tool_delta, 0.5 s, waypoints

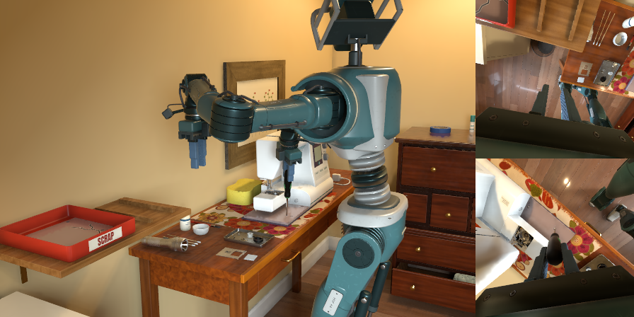R 177 435 1708, 1 96 27, 36 25 -90, 25. L -112 287 1285, 0 100 1, 48 -1 88, 24. Base. Camera 1382, 0 21 98, 100 2 0

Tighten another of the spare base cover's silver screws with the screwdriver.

R499502503499500628475 L500501500500500500501 B500500500
